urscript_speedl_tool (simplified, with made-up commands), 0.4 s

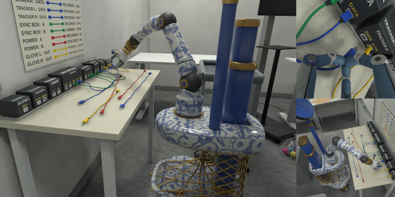R -241 314 1466, -63 76 14, -12 -28 95, 1, tips 0 -9 133, 5 3 131, -8 6 133. Base. Camera 1156, 0 35 94, 100 -1 0

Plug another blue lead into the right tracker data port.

speedl(in_tool([0.012, 0.007, 0.020, 0.04, 0.05, -0.05]), a=5)
rq_move(255)
set_thumb([0.000, 0.000, 0.000])
set_index([0.000, 0.000, 0.000])
set_middle([0.002, 0.000, 0.000])
set_base([0.000, 0.000, 0.000])
